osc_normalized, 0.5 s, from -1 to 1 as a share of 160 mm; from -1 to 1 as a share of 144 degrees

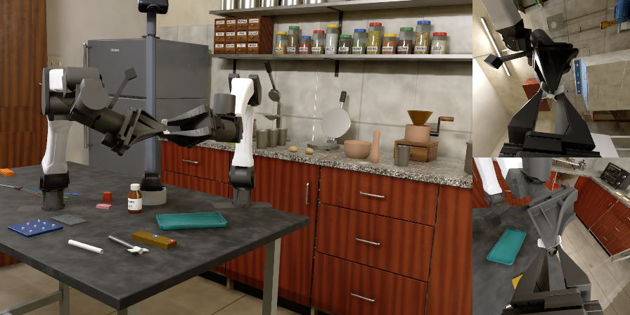R 424 3 293, -10 90 -43, 85 31 43, 21. L 421 8 290, 61 -78 15, 41 15 -90, 26. Camera 1540 -62 412, -96 22 -16, 21 98 4

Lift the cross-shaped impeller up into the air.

[-0.001, -0.003, 0.009, 0.001, 0.000, 0.000, -0.19, 0.002, 0.002, -0.001, 0.000, 0.000, 0.000, 0.43]
